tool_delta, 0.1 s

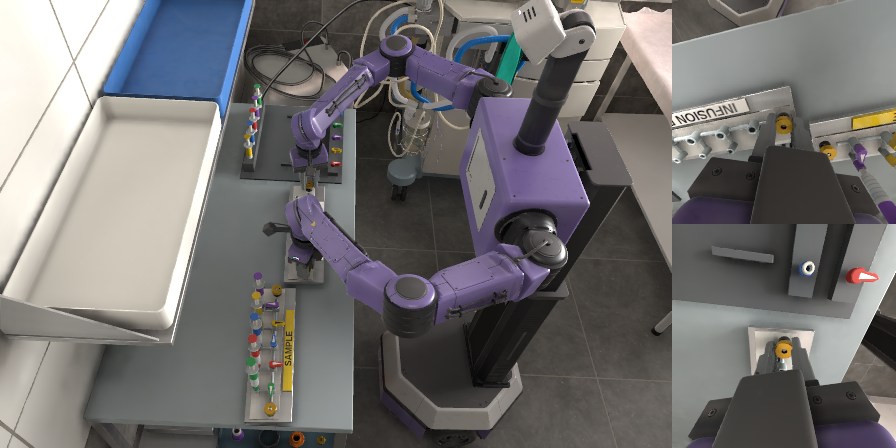R -33 1115 1052, 0 100 0, 96 0 27, 23. L -31 1115 760, 0 100 0, -40 0 -92, 24. Camera 1159, 3 78 63, 100 -4 0

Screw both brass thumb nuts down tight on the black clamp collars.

R500500499500500506477 L501500499500500506476
